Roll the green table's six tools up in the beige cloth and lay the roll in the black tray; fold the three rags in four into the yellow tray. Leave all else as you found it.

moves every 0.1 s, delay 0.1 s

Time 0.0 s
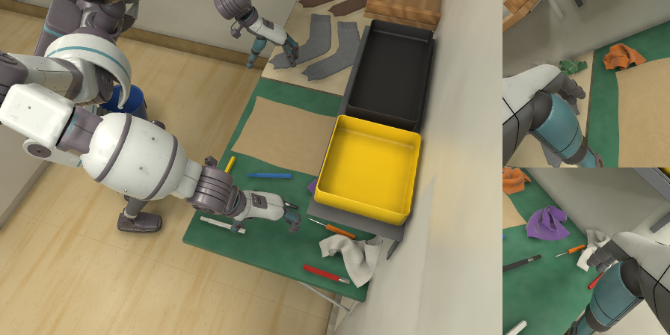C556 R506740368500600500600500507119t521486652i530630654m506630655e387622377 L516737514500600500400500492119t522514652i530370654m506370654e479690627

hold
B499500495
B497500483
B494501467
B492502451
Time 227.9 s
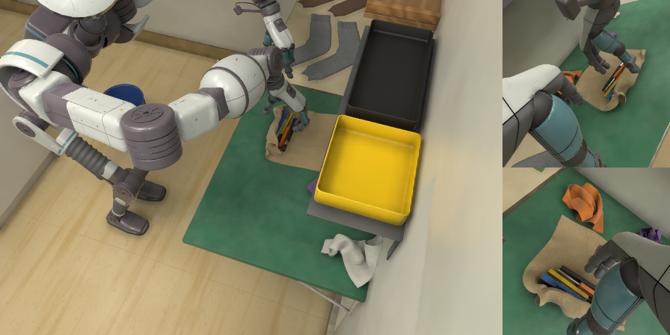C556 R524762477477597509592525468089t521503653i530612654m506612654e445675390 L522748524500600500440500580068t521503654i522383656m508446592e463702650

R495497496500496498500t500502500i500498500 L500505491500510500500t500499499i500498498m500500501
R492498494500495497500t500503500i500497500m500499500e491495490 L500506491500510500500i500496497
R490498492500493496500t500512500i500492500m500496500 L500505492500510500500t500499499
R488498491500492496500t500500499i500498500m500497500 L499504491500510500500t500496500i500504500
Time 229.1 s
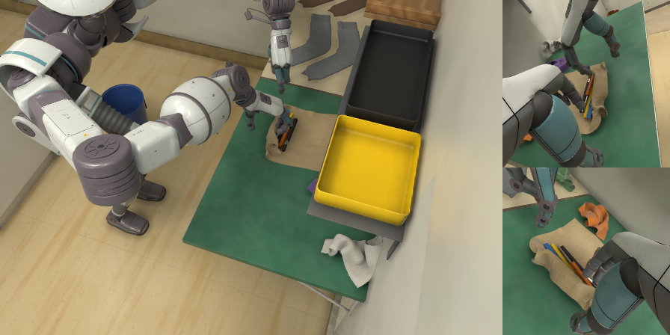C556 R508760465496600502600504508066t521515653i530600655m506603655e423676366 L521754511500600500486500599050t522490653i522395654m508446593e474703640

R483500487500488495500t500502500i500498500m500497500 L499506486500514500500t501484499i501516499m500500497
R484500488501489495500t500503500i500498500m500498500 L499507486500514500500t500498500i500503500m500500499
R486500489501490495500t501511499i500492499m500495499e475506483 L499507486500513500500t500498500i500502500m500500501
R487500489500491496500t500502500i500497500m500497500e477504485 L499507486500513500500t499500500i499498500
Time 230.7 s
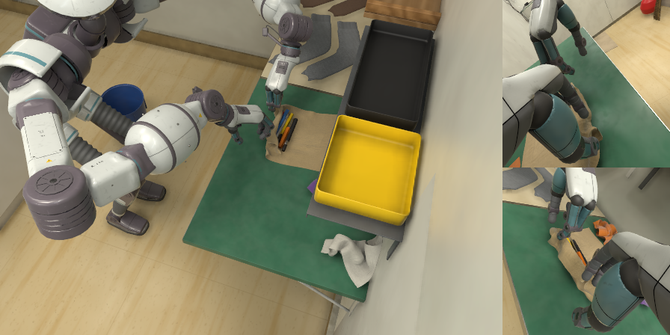C556 R497760456508600503593492535050t522523653i530593655m506593654e404681353 L519764496500600500534500594020t522471653i523416654m509446591e488709622

hold
hold
L500502500t500498500i500501501
L499504500t500495499i500503500
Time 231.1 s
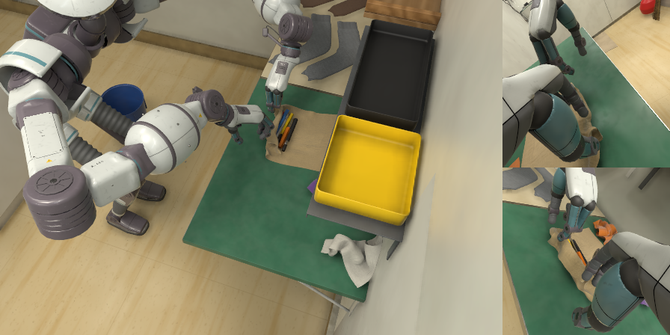C556 R497760456508600503593492535050t522523653i530593655m506593654e404681353 L519764496500600500534500594023t522472654i523412655m509446593e488709623

L498507500t500497499i499500500
L498509499t500496500i500502500
L498510499t500499500i500502500
L498510499t500491498i501511498m500500498
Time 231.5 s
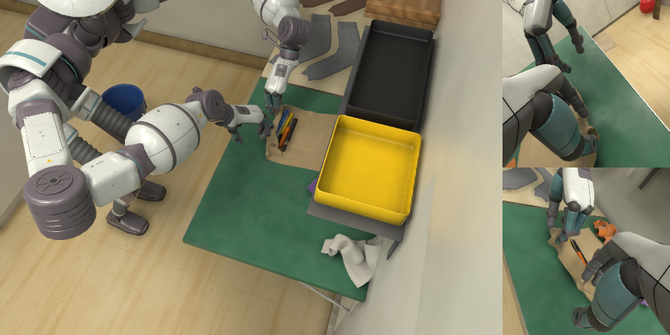C556 R497760456508600503593492535050t522523653i530593655m506593654e404681353 L518768496500600500534500594018t522468653i522414655m509446593e488711623

L499509500t500499500i500502500m500500501e500500499
L501509500t500495499i501505499m500500499
L502509499t501490498i502509498m500500497
L502510499t500503501i500498501m500500501
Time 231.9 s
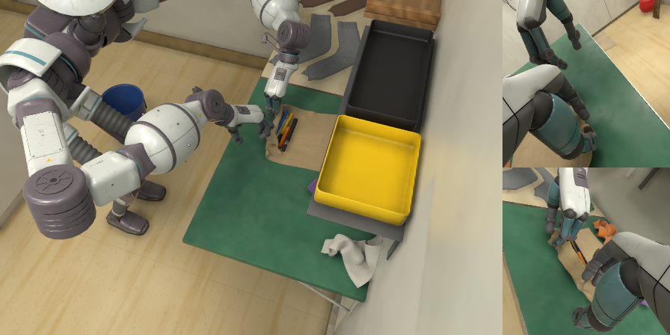C556 R497760456507600503593492535050t522523653i530593655m506593654e404680353 L518772496500600500534500594008t522462652i524421654m509446591e488712622

L502507499m500500502
L501505500
hold
L500501500
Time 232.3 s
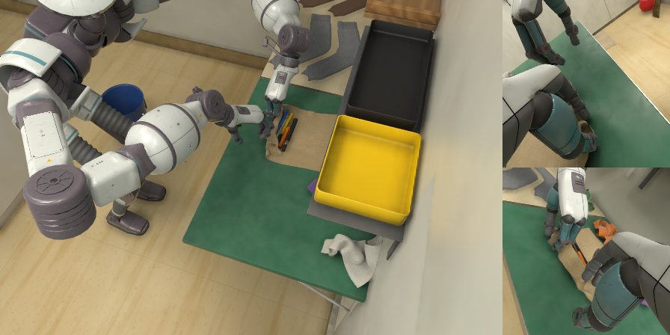C556 R497760456508600503593492535050t522523653i530593655m506593654e404680353 L519774496500600500534500594015t521467653i523417655m509446593e488713622

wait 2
Lt500495500i500505500
Lt500494500i500506500
Lt500494500i501507500
Lt500495500i501507500
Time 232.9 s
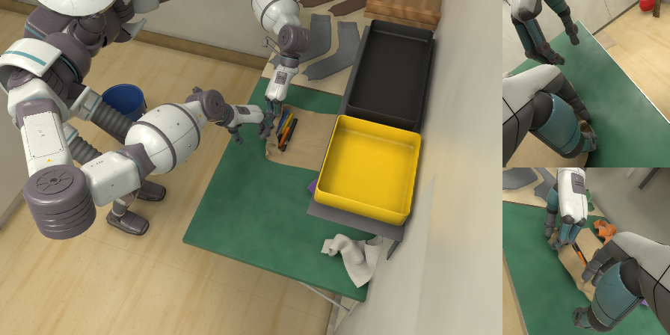C556 R497760456508600503593492535050t522523653i530593655m506593654e404680353 L519774495500600500534500594009t522463653i523421655m509446593e488713622

Lt500495500i501506500
Lt500495500i501506500
Lt500495500i501507500
Lt500495500i501506500
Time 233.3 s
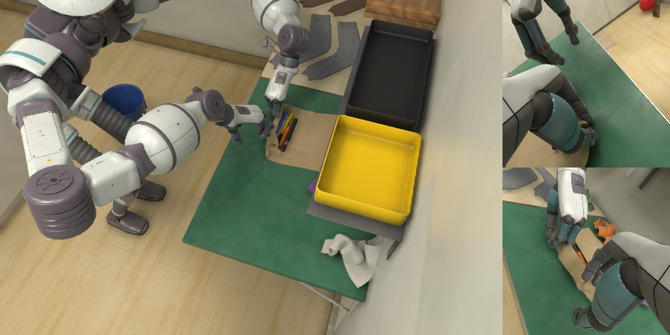C556 R497760456508600503593492535050t522523653i530593655m506593654e404680353 L519774495500600500534500594000t522457654i525428655m509446593e488713622

Lt499495500i500507500
Lt500495500i501507499
Lt500494499i501506498
Lt500493499
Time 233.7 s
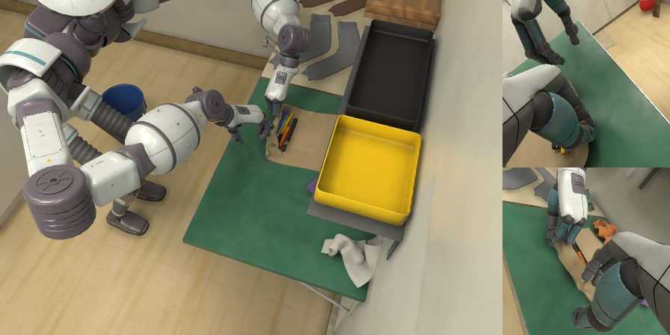C556 R497760456508600503593492535050t522523653i530593655m506593654e404680353 L519774495500600500534500594000t521454654i525434656m509446593e488713622

Lt501493498i501506498m500500499
Lt501485495i502516495m500500496
Lt503477491i504525490
Lt503474490i505527489m500500496
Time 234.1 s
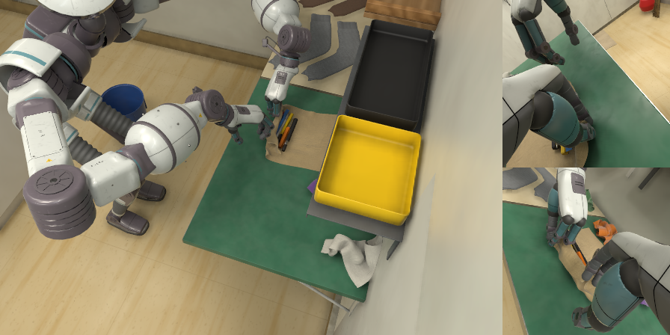C556 R497760456508600503593492535050t522523653i530593655m506593654e404680353 L519774495500600500534500594000t521453654i525434655m509446590e488713622

Lm500500496
Lm500500496
Li505526489m500500496
Lm500500496
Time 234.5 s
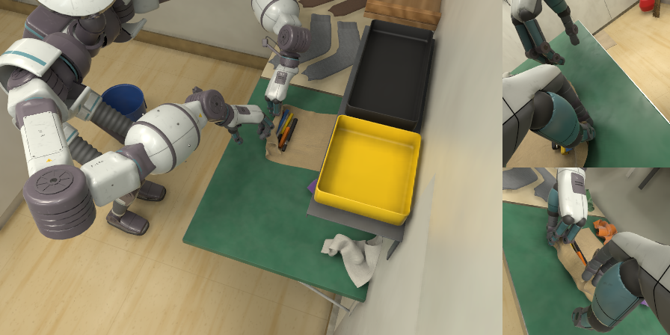C556 R497760456508600503593492535050t522523653i530593655m506593654e404680353 L519774495500600500534500594000t521453654i525435655m509446586e488713622

Lm500500496
Lm500500496
Lm500500496
L500498500m500499497
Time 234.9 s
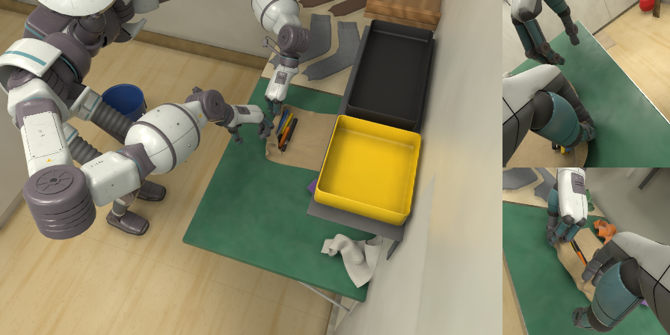C556 R497760456508600503593492535050t522523653i530593655m506593654e404680353 L519774495500600500534500594000t521453654i525435655m509445581e488713622

L500496502
L500493503
L499491504t503473490
L499489504
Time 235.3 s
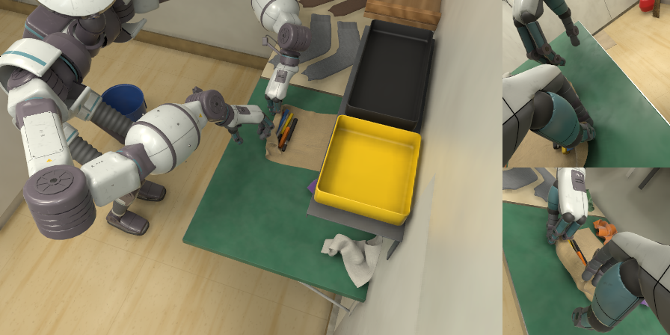C556 R497760456508600503593492535050t522523653i530593655m506593654e404680353 L519772496500600500534500594000t521453654i525435655m509445579e487712623

L499488505
L499488505
L499488505e498492503
L500488505
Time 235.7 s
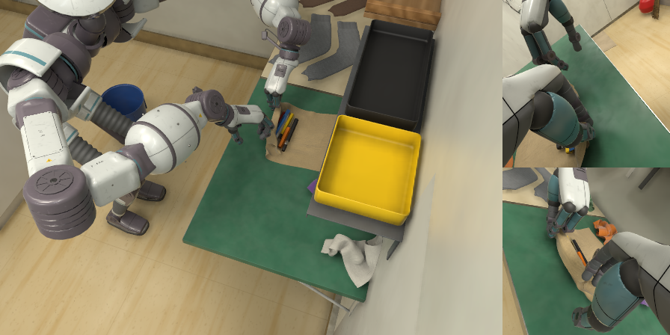C556 R497760456508600503593492535050t522523653i530593655m506593654e404680353 L518767498500600500534500594000t521453654i525435655m509445579e486710625

L500489505
L499491504
L499491503
L500493502
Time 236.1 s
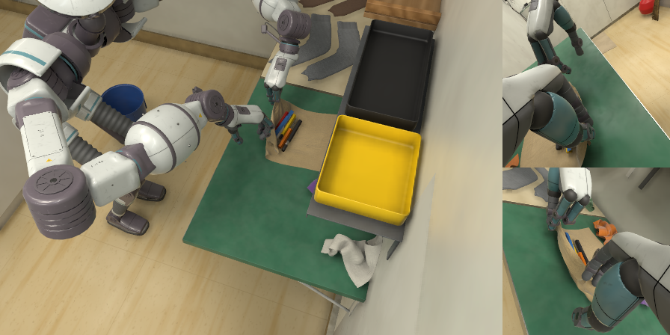C556 R497760456507600503593492535050t522523653i530593655m506593654e404680353 L518763500500600500534500594000t521453654i525435655m509445579e485708626

L500497501
hold
hold
hold
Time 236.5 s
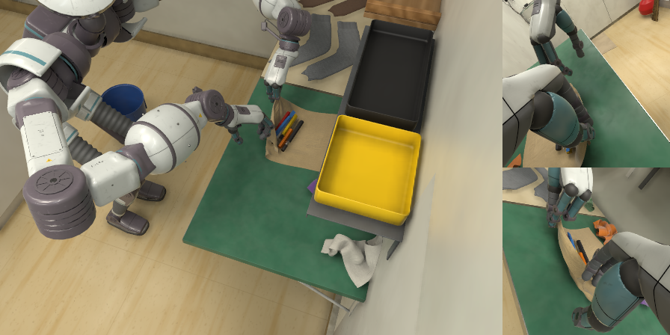C556 R497760456508600503593492535050t522523653i530593655m506593654e404680353 L518762500500600500534500594000t521453654i525435655m509445579e485708626

L499498501501498500500
L498496502500496500500
L497494503500495500500
L497494504500494500500
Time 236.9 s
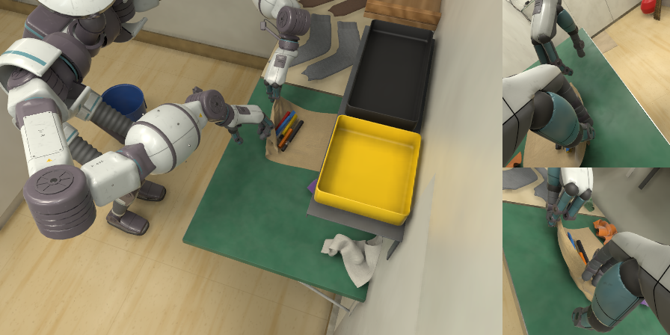C556 R497760456508600503593492535050t522523653i530593655m506593654e404680353 L518761501500600500530500595000t521453654i525435655m509445579e484707628

L497493504500493500500
L496493504500493500500
L496492504500493500500
L496492504500493500500
